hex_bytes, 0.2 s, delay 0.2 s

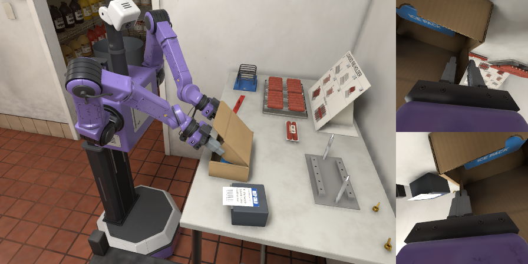R 88 650 760, 80 55 -23, 35 -12 93, 2. L 133 651 950, 81 56 -16, 11 12 99, 30. Base. Camera 774, 0 60 80, 100 -1 0

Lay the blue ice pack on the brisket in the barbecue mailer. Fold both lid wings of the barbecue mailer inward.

800800800800800800FF47FB82574E80F8167E7AF2800800800
